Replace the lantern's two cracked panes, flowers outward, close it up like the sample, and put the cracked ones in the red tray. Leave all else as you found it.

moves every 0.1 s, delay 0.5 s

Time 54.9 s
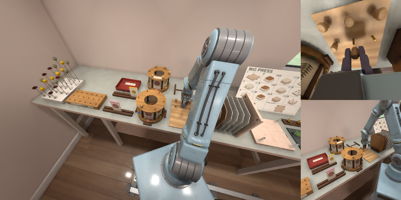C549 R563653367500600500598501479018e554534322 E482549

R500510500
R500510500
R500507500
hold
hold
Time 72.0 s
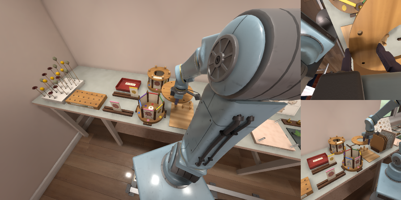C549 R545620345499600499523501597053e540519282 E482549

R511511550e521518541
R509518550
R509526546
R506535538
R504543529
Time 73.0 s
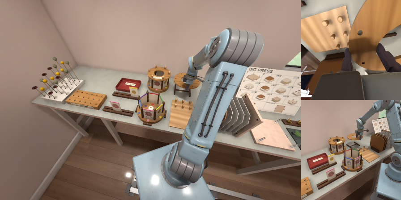C549 R569637389499600499523501597053e561539327 E482549

R499517500
R500509500
hold
hold
hold
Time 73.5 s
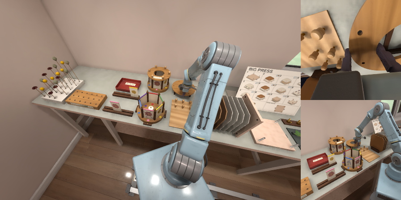C549 R570660393499600499523501597053e565549337 E482549

R500500500501500500511
hold
R500499500
hold
hold
hold
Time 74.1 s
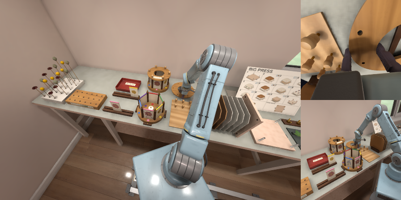C549 R570664393499600499523501597053e565551340 E482549

hold
hold
hold
hold
R500489499500498500500
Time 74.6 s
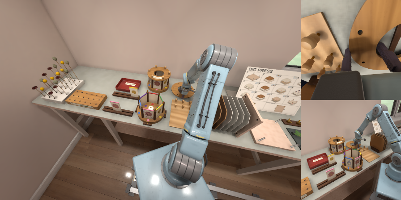C549 R570664393499600500523500597065e565551340 E482549

R499476498500496500500
R499463498500492499500
R499456499499488499500
R497451498499485500500
R494451495500484500497
R488455488500483500500
R481460481500481500489
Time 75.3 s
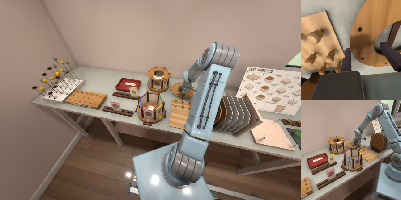C549 R569657393500600500519500598064e564546335 E482549

R473470474500481500500
R468479470499481500491
R464490466499482500500
R463498466500484500492
R463502465500486500500
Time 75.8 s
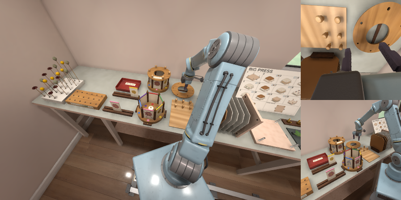C549 R565632389500600500489500599060e560534319 E482549

R463503465499487500492
R464504466499486501500
R463504465500486501493
R463504466500486500500
R466503469500487500496
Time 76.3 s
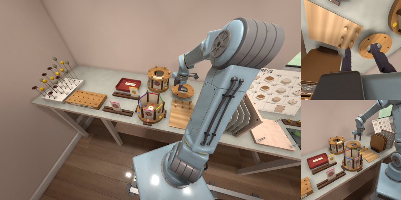C549 R547624372501600500456500590039e550525303 E482549

R473502475500490500500
R480502481500493500500
R490501490499496501500
hold
R500500500
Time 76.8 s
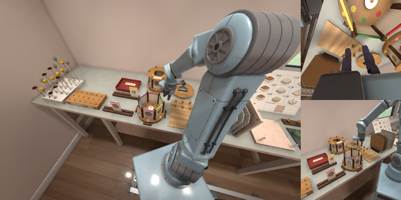C549 R527626353500600500434500575024e541521292 E482549

hold
hold
hold
R499509501
R499518501
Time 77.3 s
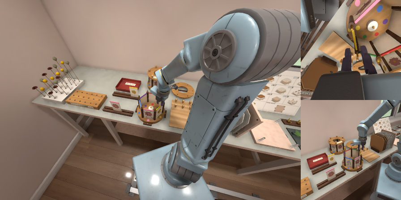C549 R520627346500600500427500569022e539520289 E482549

R499522502500500499500
R498523502501500499500
R496519504
R495513504
R497507503
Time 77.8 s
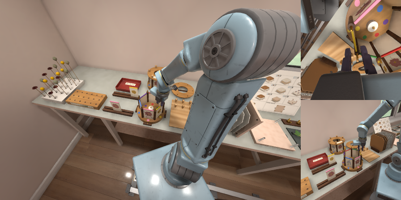C549 R520631346500600499428500569022e540521293 E482549

R499502501
hold
R500500500500500500478
hold
hold
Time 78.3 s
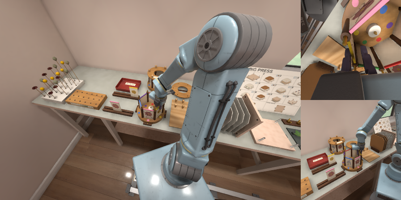C549 R518639348501600500428500569022e541524302 E482549

hold
hold
hold
hold
hold
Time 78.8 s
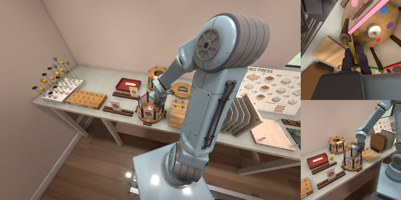C549 R518639348501600500428500569005e541524303 E482549

R500488500
R500475500
R499462499
R500455500
R500450500
R499450500
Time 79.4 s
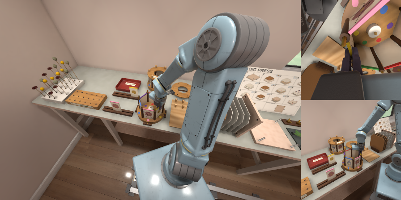C549 R518638348501600500427501569004e541523301 E482549

R495451504502504502500
R490457511504509504500
R479474523505512505500
R468491533505512505500
R463502539506512505500
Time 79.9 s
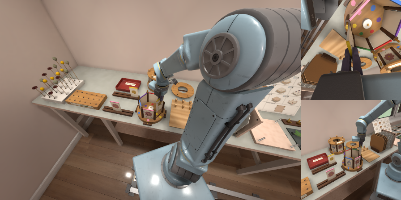C549 R518613348500600501428500569004e535519280 E482549

R462504539507512505500
R462504538507513505500
R464504538507512504500
R463504539507512504500
R463505539508512504500
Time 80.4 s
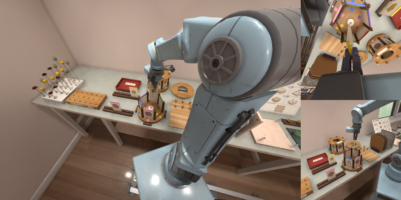C549 R505601361494599510443488581004e536520285 E482549

R464508538508512503500e486515537
R463509538508513502500
R465513539508513502500
R465515537508512502500
R466518536509512502500
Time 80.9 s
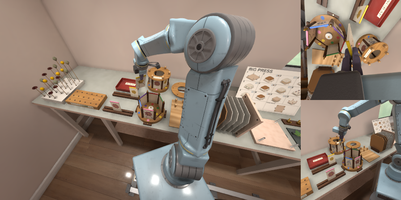C549 R486603382490596525465474590004e535525307 E482549

R467521536509513501500
R468524535509513501500
R468526534508512501500
R470528532508512500500
R471529531508512499500
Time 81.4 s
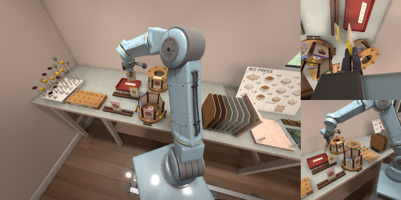C549 R467610403495592540487460591004e521536325 E482549

R472529530508512499500
R474528529508511499500
R478524524507509499500
R484517516505506499500
R492508508503503499500
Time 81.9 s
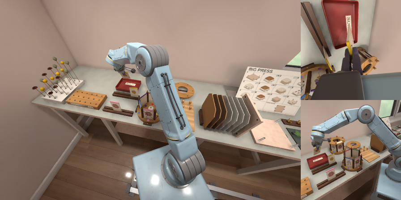C549 R450624421506585553508447584004e500553337 E482549

R498503503
R500500500500500500500
hold
R500500500
hold
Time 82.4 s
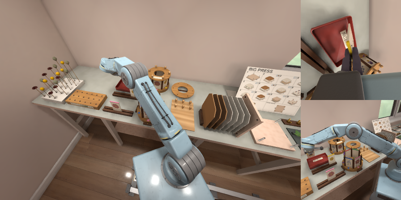C549 R441634432515579560519438577004e485571342 E482549

hold
R498510502500501500500
R497520503
R497524505500501500500
R499521507
R500518509500501500500
R502514509500501500516
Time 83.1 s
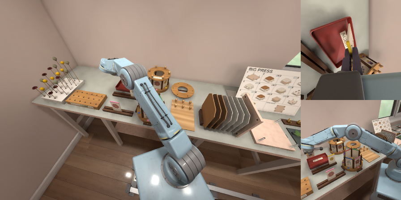C549 R440635432515579560519438576004e484573343 E482549

R502507506
hold
hold
hold
hold
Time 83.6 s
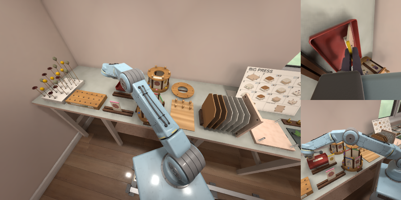C549 R440646435517579559521439576004e482582346 E482549

R498506494
R497512488
R495517485
R496518485e497498497
R496519486
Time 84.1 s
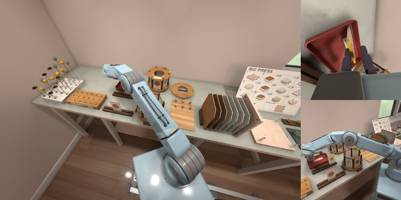C549 R440647436517579559521439576022e482582347 E482549

R497517488
R497516490
R498514492
R499508495
R500502499
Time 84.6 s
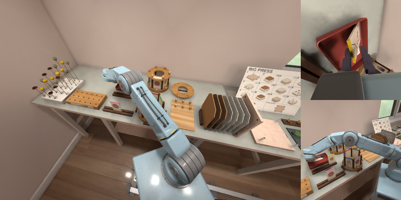C549 R438655430517579559521439576022e480581345 E482549

hold
hold
hold
hold
hold
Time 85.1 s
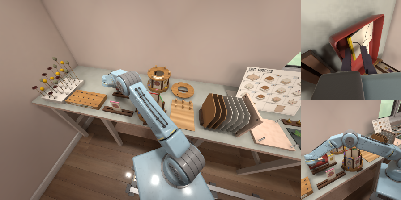C549 R437661426517579559521439576022e478582344 E482549

hold
R498492494
R496483488
R496473487497499501500
R498468491494499502500
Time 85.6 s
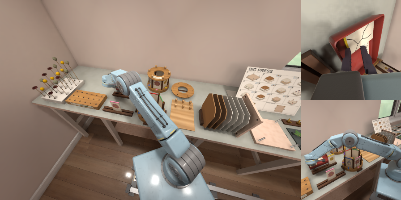C549 R437661426517579559521439576022e478582344 E482549

R502460493490499503500
R504456492487499503500
R512455490486499503500
R520460485486499503500
R529469479485499504500
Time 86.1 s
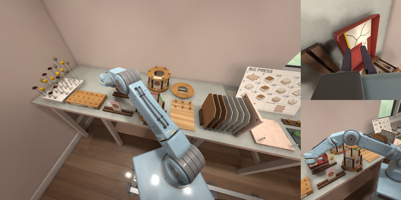C549 R436653422515581557521441578022e481574341 E482549

R535480474484499504500
R539492472484498504500
R541502470484498503500
R540509471485499503500e538483499
R538512472487499503500e536487499
